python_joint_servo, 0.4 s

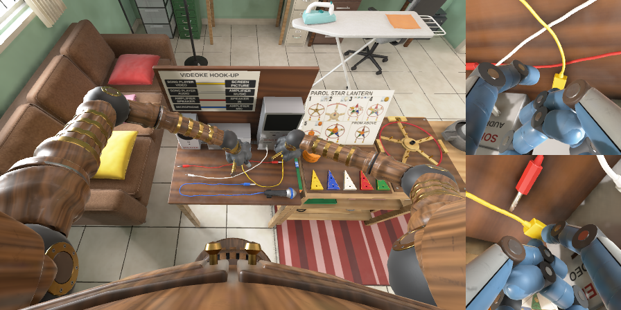R joints 59 56 -118 93 32 -61 72, 664 -285 51, 33 -8 -94, 92 -21 34, 0, tips 0 21 147, 12 -1 179, 0 -24 105, -11 -1 179. L joints 19 72 -128 91 49 -38 41, 608 -64 75, 20 -30 -93, -51 78 -36, 0, tips 0 -21 146, 20 0 179, 0 25 105, -19 0 179. Torso joints 581. Base. Head 0 60. Camera 105 -3 1008, 49 0 -87, 0 -100 0
right.servo_j([1.021, 0.980, -2.056, 1.618, 0.552, -1.067, 1.248])
right.gripper.move(0.000)
right.move_thumb(0.000, 0.021, 0.147)
right.move_index(0.012, -0.001, 0.179)
right.move_middle(0.000, -0.024, 0.105)
right.move_ring(-0.011, -0.001, 0.179)
left.servo_j([0.329, 1.252, -2.233, 1.588, 0.859, -0.655, 0.722])
left.gripper.move(0.000)
left.move_thumb(0.000, -0.021, 0.146)
left.move_index(0.020, 0.000, 0.179)
left.move_middle(0.000, 0.025, 0.105)
left.move_ring(-0.019, 0.000, 0.179)
torso.move(0.581)
base.move(0.000, 0.000, 0.000)
head.move(0.000, 1.050)

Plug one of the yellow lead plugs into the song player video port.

right.servo_j([1.019, 0.897, -1.999, 1.657, 0.516, -1.269, 1.511])
right.move_thumb(0.000, 0.028, 0.138)
right.move_index(-0.006, -0.001, 0.169)
right.move_middle(0.000, -0.025, 0.112)
right.move_ring(0.007, -0.002, 0.168)
left.servo_j([0.403, 1.255, -2.261, 1.690, 0.765, -0.647, 0.731])
left.move_thumb(0.000, -0.028, 0.139)
left.move_middle(0.000, 0.026, 0.112)
head.move(0.003, 1.050)
